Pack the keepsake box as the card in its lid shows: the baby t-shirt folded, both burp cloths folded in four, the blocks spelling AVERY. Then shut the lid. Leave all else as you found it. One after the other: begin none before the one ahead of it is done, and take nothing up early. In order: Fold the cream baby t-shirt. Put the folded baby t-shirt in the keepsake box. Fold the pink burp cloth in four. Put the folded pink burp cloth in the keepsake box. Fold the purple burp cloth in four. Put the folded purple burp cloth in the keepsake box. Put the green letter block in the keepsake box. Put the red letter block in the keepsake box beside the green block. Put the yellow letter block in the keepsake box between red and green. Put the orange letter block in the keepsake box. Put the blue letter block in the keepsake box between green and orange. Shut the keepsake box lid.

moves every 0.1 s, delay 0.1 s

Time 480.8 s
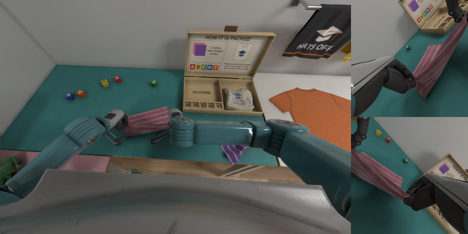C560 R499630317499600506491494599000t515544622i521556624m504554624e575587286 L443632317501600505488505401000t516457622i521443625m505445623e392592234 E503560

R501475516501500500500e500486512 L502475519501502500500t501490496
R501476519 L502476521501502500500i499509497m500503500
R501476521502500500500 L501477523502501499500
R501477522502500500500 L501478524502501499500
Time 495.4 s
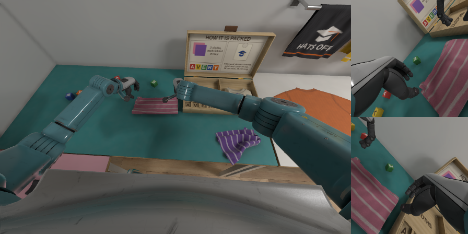C560 R503636366498599516486484598029t515525624i521569625m504569625e569576296 L444639369504599513467514407036t515478624i521428625m504428625e405591274 E503560

R507492474495496499500e521495499 L497492482497512501500
R507493474495496500500 L497493482497512501500
R506494478495497500500 L497494485497510501500
R503496488 L499496491
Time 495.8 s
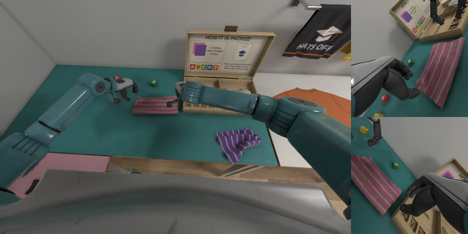C560 R506632354498600509480490597031t515524624i521570625m504570625e578574295 L443635361504600508450509414038t515479624i521427625m504427625e398587272 E503560

R501499497
hold
hold
hold
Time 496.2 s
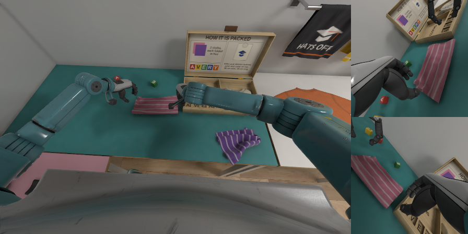C560 R507631351498600507479493597031t515524624i521570625m504570625e580574294 L443634359504600506447507416038t515479624i521427625m504427625e396586271 E503560

R496505500500502500500t500501500i500498500m500499500 L501505498500495500500t500497500i500501500m500502500
R492511501500504499500t500502500 L502510497500489500500t500494500i500504500m500505500
R491514501499506499500t501507499i500496499m500498500 L502512495499486501500
R491514501499506500500t500501500i500499500m500500501 L502511495499486501500i500504500m500504500
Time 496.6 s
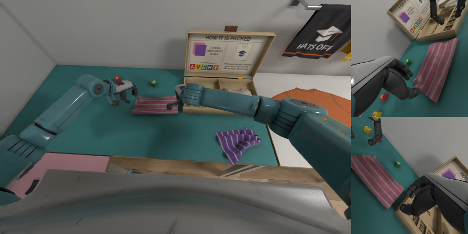C560 R506634351499600507481493598030t515524624i521569625m504569625e577575294 L443636358504600506453507412034t515477624i521428625m504429625e397588270 E503560

R492514502499506500500t500505499i500496499m500498499 L503512496499486500500i500504500
R492516502499505500500t499499501i500500501m500498500 L503514495499486500500t500497499i500501500
R491517502499505500500t499500500i500499500m500499500 L503515495499485501500t500499500m500502500
R491518502499506500500t500505499i500497499m500498500 L503516495498484501500m500501500
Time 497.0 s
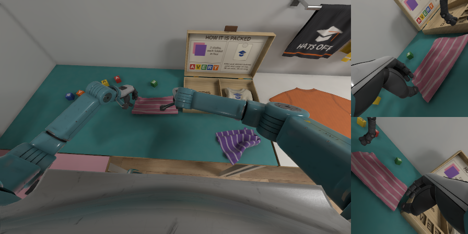C560 R502640352500600505490495599023t515529624i521565625m504567625e570579294 L444641356502600505473505404026t515473624i521433625m504432625e402593267 E503560

R493519502498506500500t500499500i500499500m500501500 L503516496498484501500t500495499i500504499m500502499
R494518502498505500500t501505499i500497499m500498499 L502516496498485501500t500499500i500501500m500502500
R496517502499503500500t500499501i500501501m500498500e486502499 L502516497499490500500t500499500i500503500
R497514501t500502500i500499500m500499500 L501514498500495500500t500499500i500499500m500500501
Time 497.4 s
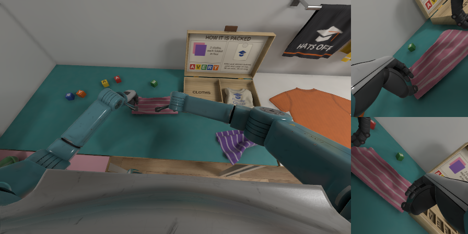C560 R499648352500600502498498600021t515530624i521564625m504567625e562582292 L445648354500600502496502400021t515470624i521434624m504434625e410599264 E503560

R499508501t501507498i500496499m500497499 L500508499t501492498i500504499m500502499
Rt500499500i500501500m500499500 L500502500t500501500i500499500m499500500
Rt500497501i500502501 Lt500496499i500502500m500502499
Ri500503501m500501501 Lt500493498i500505499m500504499
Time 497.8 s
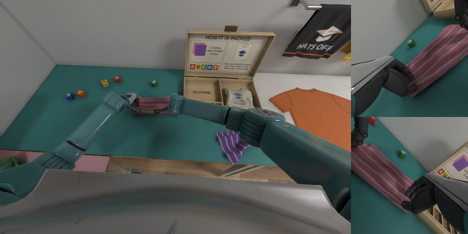C560 R498652353500600502499498600014t516534623i521562624m504564624e559582292 L445652354500600502500502400016t516467623i521436624m504436625e412600263 E503560

L500500500t501487496i500509498m501505498
R500501500 L500502500t500505502i500499501m500499501
R500504500 L500504500i500496502
R500506500 L500505500t499511503
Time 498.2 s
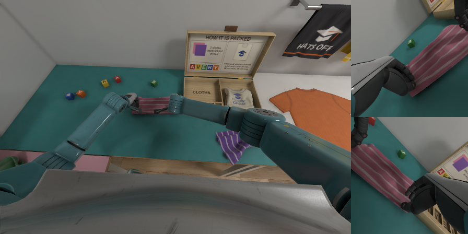C560 R498652353500600502499498600021t515529624i521565625m504565625e559582292 L445652354500600502500502400005t516460621i521441623m504439624e412600263 E503560

R500506500 L500506500
R500505500 L500506500
R500506500 L500506500
R500506500 L500506500
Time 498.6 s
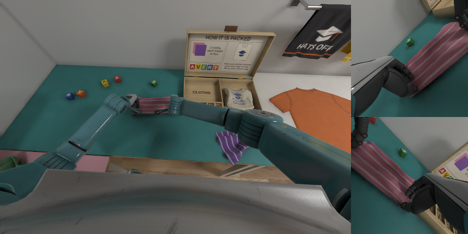C560 R498654353500600502499498600021t515529624i521565625m504565625e558583291 L445655354500600502500502400020t515470624i521436625m504436625e413600263 E503560

R500506500 L500506500
R500500500 L500500500
Lm500499500
hold
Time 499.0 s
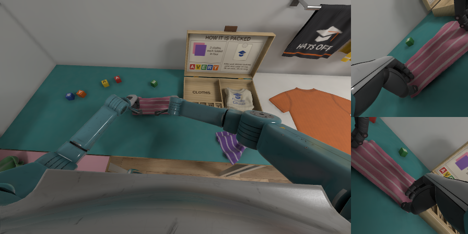C560 R498656353500600502499498600021t515529624i521565625m504565625e557583291 L445655354500600502500502400020t515471624i521436625m504436625e413601263 E503560

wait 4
R500501500 L500501500
Lt500500501m500499501
R500502500 L500502500
Rm500501501
hold
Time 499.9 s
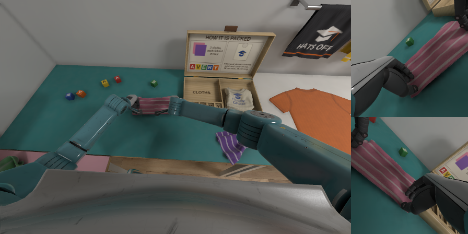C560 R498656353500600502499498600021t515529624i521565625m504565625e557583291 L445655354500600502500502400020t515470625i521436625m504436625e413601263 E503560

Rt500502500i500499500m500499501 Lt500498500i500502500m500501500
R500503499t500503500m500499500 L500502499t501494498i500503499m500502499
R500502498t501510498i500494499m500497499 L500502497t501489497i500506498m500503499
R500502496t501516495i500490497m500495498 L500502497t501485495i500509497m500505498
R501502496t501516495i499490497m500495498 L500501497t501485495i499509497m500505498
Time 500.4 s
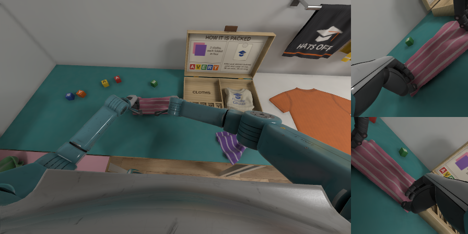C560 R498656352500600502499498600013t516534624i521562625m504563625e557583290 L445656353500600502500502400010t516464623i521440624m504438625e413601263 E503560

R501502497i499493498m500496499 L500501497
R501502497 L500501497
R500502497t501507498i500495499m500498500 Lm500501500
Ri500494498m500498500 L499501499i500504499m500501500
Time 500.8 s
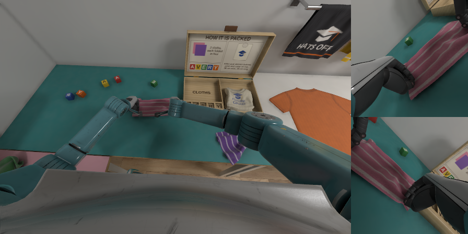C560 R498656351500600502499498600000t516542621i520557624m504559623e558584290 L445656352500600502500502400000t515455620i520445623m504442623e413601262 E503560

R500502498m500497500 L499502499
Rt501508497i500493498 Lt501495499m500501500
L500502500i500505499
Rm500498499 Lm500501500
Rt501509497i500492497m500497499 Lt501494498m500502500
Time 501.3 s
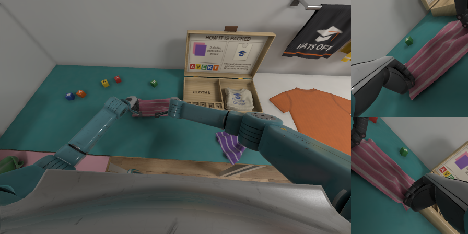C560 R498656351500600502499498600000t516542622i521557624m504557624e559584290 L445656352500600503500503400000t515455621i521445623m504443623e412601261 E503560

Li500506498
Lm500502500
Lt502493497
hold
Lm500501500
R500501500 L500500499t501494498
R500498500 L500494499t501500500i500502500m500499501
R500495499 L500489498501501500500t500512503i500494501m500493502
R500493500t501509497 L500486494502504500500t500518503i500489501m500489502
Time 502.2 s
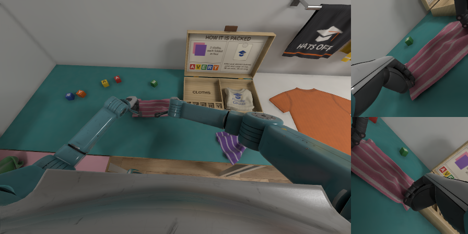C560 R498655351500600502499498600000t516543622i521556624m504556623e559584290 L445655351500600502500502400000t515455621i521445624m504445623e412601261 E503560

R500492500 L500489491502505500500t500513502i500493501m500493501
R500493500 L500494492502503500500t500510501i500492501m500493501
R500495500t501509496i499492497 L499498494502501500500
Rm500498500 L500500497
